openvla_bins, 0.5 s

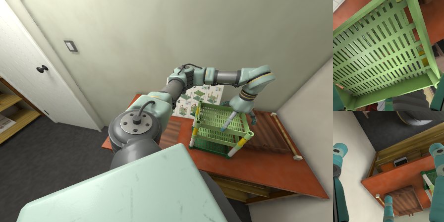R 428 303 229, 0 70 71, -38 -66 65, 142, tips 0 -82 147, 71 41 147, -71 41 147. L 339 45 580, -1 70 71, 96 21 -20, 142, tips 0 99 135, 88 -51 133, -88 -50 134. Base. Head 67 46. Camera 699, 0 -70 -72

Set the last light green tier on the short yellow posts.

128 128 128 128 128 128 255 128 128 128 128 128 128 128 128 128 127 134 135 127 128 128 255 128 128 128 128 128 128 129 128 128 128 128 128 128 128
